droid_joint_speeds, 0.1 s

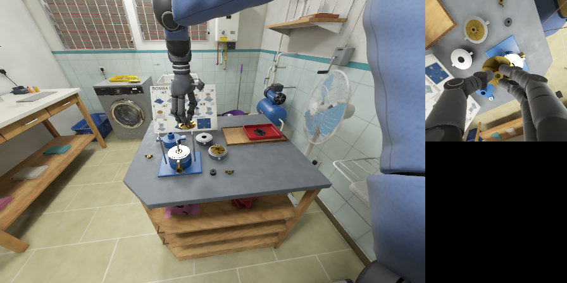R joints 137 19 -118 104 -69 39 31, 702 -24 234, 1 0 -100, -78 63 -1, 9, tips 0 -16 176, 15 15 178, -15 15 178. Torso joints 495. Base. Head -12 36. Camera 141 -21 507, 80 -16 -58, -20 -98 0

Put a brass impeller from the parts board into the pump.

[-0.10, -0.16, 0.16, 0.11, 0.09, -0.09, 0.36, 1.00, 0.000, 0.000, 0.000, 0.000, 0.000, 0.000, 0.000, 0.000, 0.000, 0.000, 0.000, 0.000, 0.00, 0.00, 0.00]
